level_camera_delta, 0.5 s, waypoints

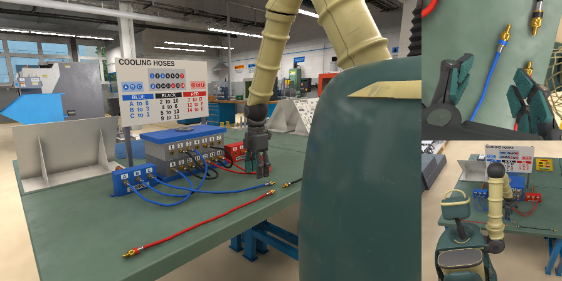R 165 320 927, 2 100 1, 41 0 -91, 64. Base. Camera 391, -1 21 98, 100 3 0

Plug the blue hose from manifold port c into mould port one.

R516509501500509499501 B500500501
